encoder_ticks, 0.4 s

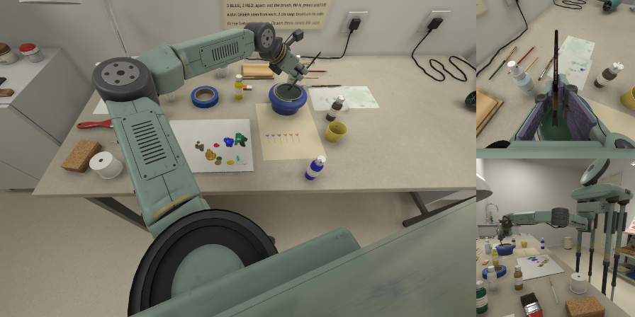R joints -16 100 94 89 64 37 20, 739 -454 128, 8 -77 -63, -99 -10 0, 8. Torso joints 568. Base. Head -20 57. Camera 222 -24 534, 51 -19 -84, -34 -94 0
1861,3191,3115,3062,2772,2473,2280,8,568,0,0,2048,1819,2698

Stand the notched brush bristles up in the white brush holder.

1829,3223,3131,3150,2800,2428,2211,0,569,0,0,2048,1819,2698
